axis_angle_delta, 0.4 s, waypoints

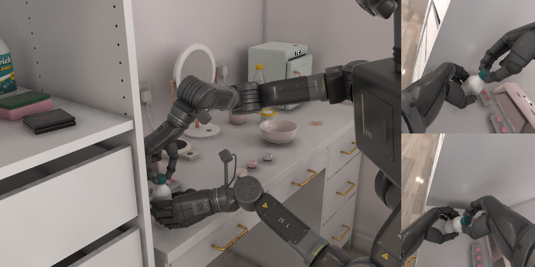R 630 -30 135, 0 0 -100, 96 29 1, 19, tips 14 28 124, 24 62 125, 6 63 126, -10 40 62, -21 39 56. L 627 -26 69, 62 -72 -31, -76 -65 0, 40, tips 15 -18 124, 21 -73 126, 4 -74 126, -12 -71 122, -27 -69 109. Camera 592 885 607, -7 -93 -37, -100 8 -3

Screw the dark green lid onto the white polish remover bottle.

right position: 0.0 0.0 -0.2; rotation: -0.01 0.01 -1.00 19.6; gripper: 0.5; thumb: 0.6 2.5 -0.8; index: -0.2 -1.1 -0.3; middle: 0.0 -1.4 -0.6; ring: 0.0 0.1 -0.4; little: 0.0 0.1 -0.3
left position: 0.0 0.1 0.0; rotation: -0.66 -0.58 0.49 0.2; gripper: 2.6; thumb: 0.4 -4.1 -1.5; index: -0.1 2.4 -0.7; middle: 0.0 1.3 -0.4; ring: 0.0 0.6 -0.2; little: 0.0 0.0 0.0
